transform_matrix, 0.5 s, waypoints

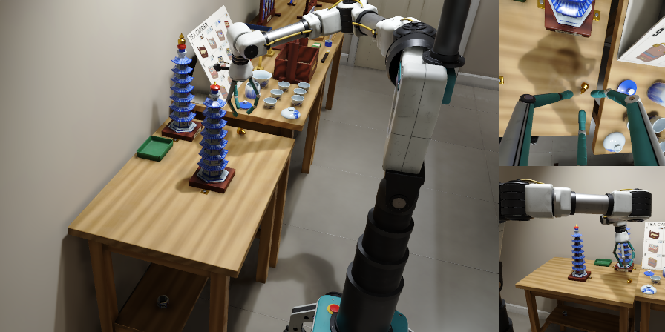R 548 -477 113, -2 -15 -99, -42 -90 14, 41, tips 0 -27 199, 24 13 199, -23 14 199. Base. Camera 152 1132 979, 18 -81 -55, -97 -25 6
matrix: 0.908 -0.418 -0.017 0.548 -0.416 -0.898 -0.145 -0.477 0.045 0.139 -0.989 0.113; gripper: 0.041; thumb: 0.000 -0.027 0.199; index: 0.024 0.013 0.199; middle: -0.023 0.014 0.199
base: 0.000 0.000 0.000

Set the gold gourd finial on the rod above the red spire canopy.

matrix: 0.887 -0.462 -0.008 0.547 -0.457 -0.876 -0.156 -0.501 0.065 0.142 -0.988 0.016
